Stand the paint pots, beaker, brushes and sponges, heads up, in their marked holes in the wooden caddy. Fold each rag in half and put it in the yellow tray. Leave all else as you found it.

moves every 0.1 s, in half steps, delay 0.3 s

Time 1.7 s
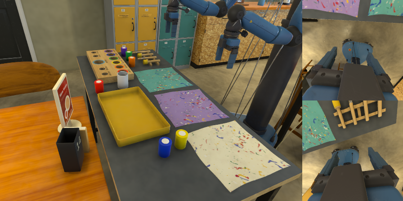C533 R534585569500600500473500596094e609546586 L595595484500600500474500597094e672559491

hold
B501501500
B504503501
B507505502
B511508503
B514511503
B517513504
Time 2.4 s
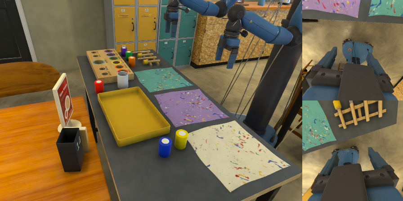C533 R533584568500600500473500596094e609546585 L595595483500600500474500596094e671559490

B520515505
B524518506
B526520507
B528522507
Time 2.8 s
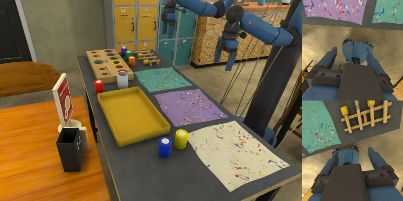C533 R528585559500600500472500596094e604546578 L590595475500600500473500596094e667559484

B530523508
B533525508
B534525508
B535527509
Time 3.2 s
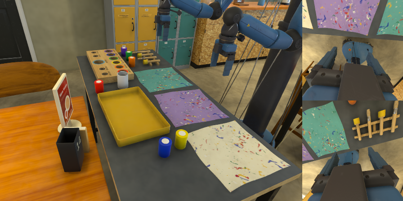C533 R519585544500600500470500595094e595546565 L583595461500600500471500596094e660559472

B535527509
B536528509
B536528509
B536528509
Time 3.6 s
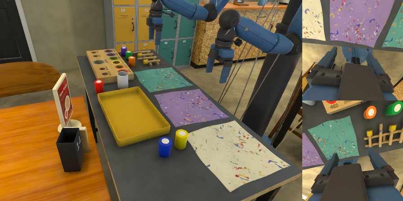C533 R507585524500600500467500595094e583546548 L573595443500600500468500595094e651559457

B536527509
B535526509
B533525509
B532525508
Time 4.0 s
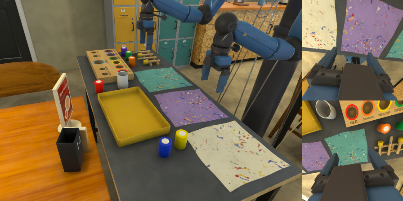C533 R496585502500600500465500594094e571546528 L564595423500600500465500594094e641559439

B530523507
B528521507
B526519507
B523517506
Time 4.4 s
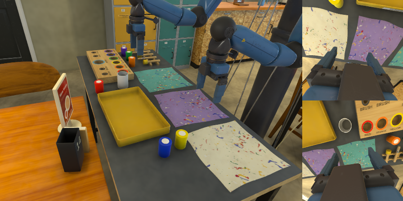C533 R486585483500600500462500593094e560546510 L556595405500600500463500593094e633559423

B520515505
B517513504
B514511503
B510508503
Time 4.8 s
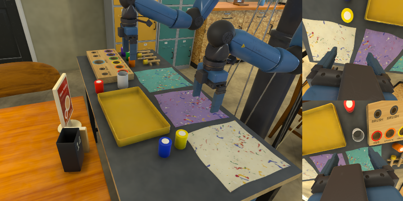C533 R479585467500600500461500592094e552546496 L551595391500600500461500592094e626559410

B506505502
hold
hold
hold
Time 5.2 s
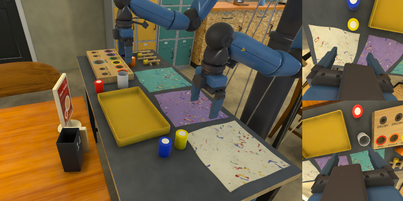C533 R475585460500600500460500591094e548546488 L548595384500600500460500592094e623559403

R501506502e500506500 L501506502e500506500
R499522498e500522500 L499522498e500522500
R499536498e500536500 L499536498e500536500
R499540498e500542500 L499540498e500542500
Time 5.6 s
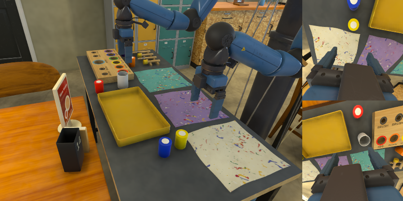C533 R476585460500600500460500591094e548546487 L548595384500600500460500592094e623559403

R500536500e500540500 L500536500e500540500
R501522502e500526500 L501522502e500526500
hold
hold
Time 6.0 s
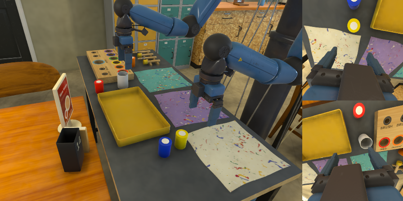C533 R475593459500600500460500591094e548553487 L548604384500600500460500592094e623566403

hold
hold
hold
R504502491498498501472 L496500498499502503472
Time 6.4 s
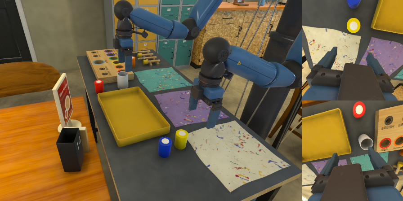C533 R475594460500600500460500591094e548556487 L548605384500600500460500592094e623569403

R511502480498494504500 L490502494497504506500
R520502466497490506500 L483504487495506512500
R527504450494486510500 L476504482495510519500
R534506435491482512500 L468504479493514525500
R540506425489480513500 L461506476491514526500
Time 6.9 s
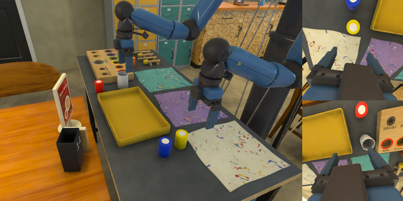C533 R476595458499600499458500591094e549557487 L547605384498600499462500592093e623569403

R542506419488478516500 L461506476491514526500
R542508416488478516500 L466508480492512523500
R543508418487478514500 L472518484494510517500
R543506421487478514500 L479530487495506512500
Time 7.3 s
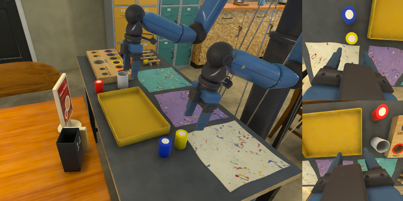C533 R484596444490599492446501584066e557560485 L540607379481598495470499595066e626569403

R537506431489482513500 L484538493
R530504444493486511500 L488538495
R521504460495490507500 L492532498
R511502475496492505500 L495524498
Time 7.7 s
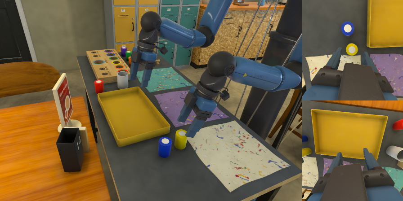C533 R493598426481596481432501574066e565563483 L534611375468594492478500597066e628570403

R506500490 L497514499
hold
R500500500
R500500500
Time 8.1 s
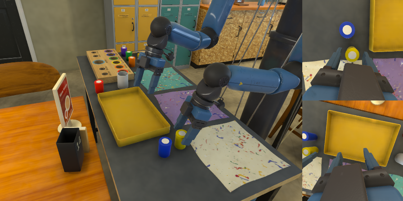C533 R498599416477594476426499568066e569564483 L532618374467594492478500597066e627569403

L500498500500500500494
hold
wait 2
L500500500500500500494
hold
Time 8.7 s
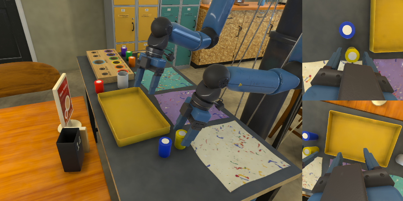C533 R498599416477594475426500567066e569564483 L531619374467594492478500597066e627569403

L500500500501500502494
hold
L502500499500500500494
hold
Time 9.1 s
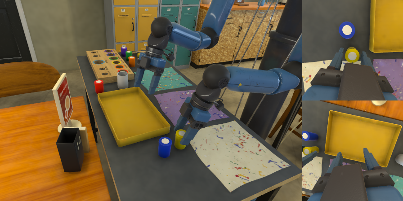C533 R498599416477594475426500567066e569564483 L531619374467594492478500597055e627569403

L500498500500500500494
hold
hold
hold
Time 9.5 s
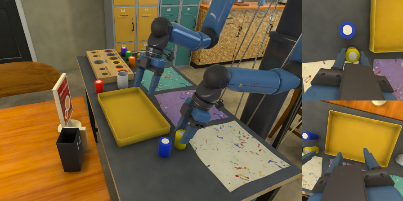C533 R498599416477594475426500567066e569564483 L532619374467594492478500597043e627569403

L501500502500500500494
L501498502
L500488500
L500474500
L503454498
R502500499 L510440494
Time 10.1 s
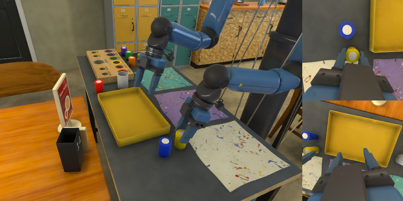C533 R498599416477594475426500567066e569564483 L532618374467594492478500597041e627569403

R506500490 L529436482
R511502478500498500500 L550440467
R518504458500496500500 L567454455
R526508440500494500500 L577468449
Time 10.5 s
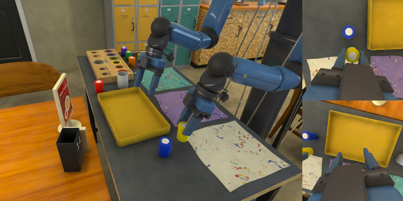C533 R498599415477594475426500567066e569564483 L533608373466594492478500597041e627569403

R531512425500492500500 L572478452
R536512413500490500500 L558482460
R538512409500490500500 L540488473
R540512408497490499500 L526494485
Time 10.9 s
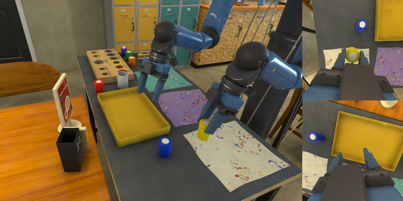C533 R503600405478594474424500565066e568563479 L548598363466594493478500597041e633570404

R539514407497490499500 L512496493
R537514410498492501500 L503498498
R534514421500492500500
R527518434500492500500
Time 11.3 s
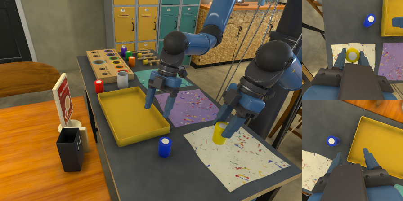C533 R511604384480594472419500559066e567559468 L556596358467594493478500597041e636570406

R515524453
R505532472497498499500
R498538485
R495538491
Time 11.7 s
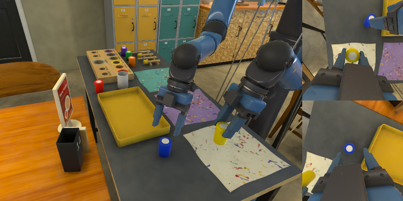C533 R518608368482594472416500554066e566552456 L556596358467594492478500597041e636570406

R496534493
R497526495
R499512498
hold
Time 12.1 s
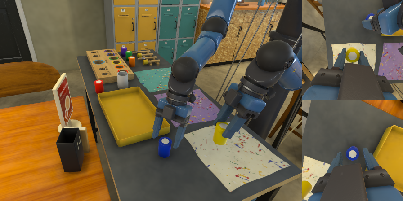C533 R518616364482594471416501553066e565548452 L556596358467594492478500597041e636570406

hold
R500500500500500500494
R500500500
hold
hold
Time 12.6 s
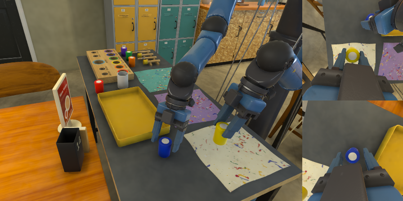C533 R517619364482594471416501553066e564546450 L556596358467594492478500597041e636570406

hold
R500500500500500500494
hold
R500498500500500500494
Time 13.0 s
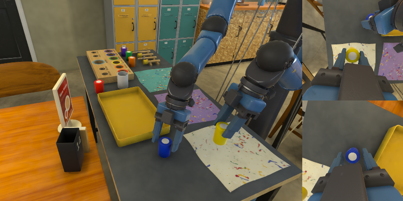C533 R517619363482594471416501553060e564546450 L556596358467594492478500597041e636570406

hold
R501500502500500500494
R501500502
R500500500500500500494
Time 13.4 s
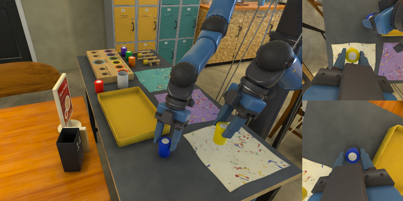C533 R517619363482594471416501553048e564546450 L556596358467594492478500597041e636570406

hold
hold
hold
R500500500500500500494
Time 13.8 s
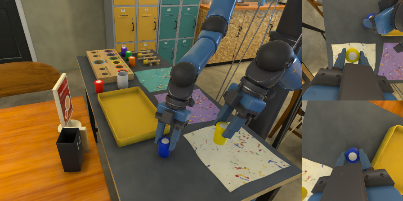C533 R517619364482594471415501553041e564546450 L556596358467594492478500597041e636570406

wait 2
R500488500
R500474500
R500454500
R499438503
R495422512
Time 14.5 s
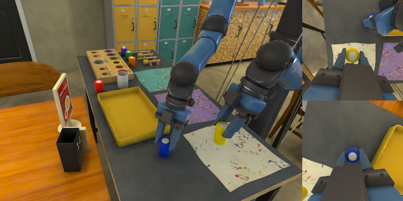C533 R517618364482594471416500553041e564546450 L556596358467594492478500597041e636570406

R489416525500504500500
R477436552500508500500
R464462575500510500500
R459484590502512499500
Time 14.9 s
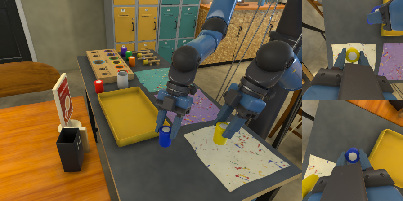C533 R517605365482594471415501553041e565549453 L556596358467594493478500597041e636570406

R456494594503514501500
R458500593501514502500 L495498507500502500500
R458502593500514500500 L488498519
R458500593502514499500 L477498536500504500500
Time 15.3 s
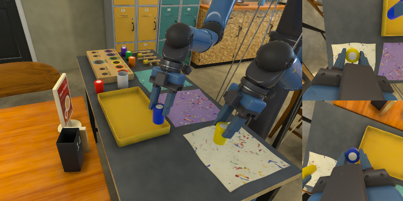C533 R510595379480594472420501559041e565555462 L556596358467594493478500597041e636570406

R458500593500514500500 L467498551500506500500
R458500593500514500500 L456498564500508500500
R458500593501514502500 L448498575500510500500
R456500594503514501500 L446498579500510500500
